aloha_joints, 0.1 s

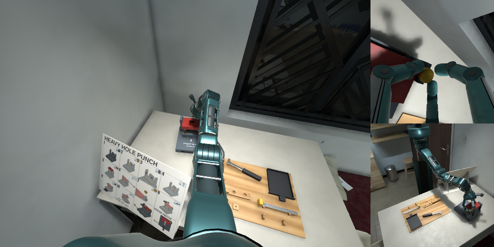R joints -26 56 53 26 -83 79, 686 306 156, 56 0 -83, 41 -87 28, 25, tips 0 -24 152, 12 7 149, -23 13 152. Torso joints 645. Base. Head 34 46. Camera 97 45 742, 58 39 -71, 56 -83 0
[-0.452, 0.974, 0.920, 0.446, -1.455, 1.370, 0.17, 0.000, -0.024, 0.152, 0.012, 0.007, 0.149, -0.023, 0.013, 0.152, 0.645, 0.000, 0.000, 0.000, 0.596, 0.794]

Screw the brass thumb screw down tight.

[-0.387, 1.049, 0.759, 0.583, -1.591, 0.979, 0.21, 0.000, -0.025, 0.153, 0.020, 0.011, 0.152, -0.021, 0.012, 0.153, 0.645, 0.000, 0.000, 0.000, 0.596, 0.794]
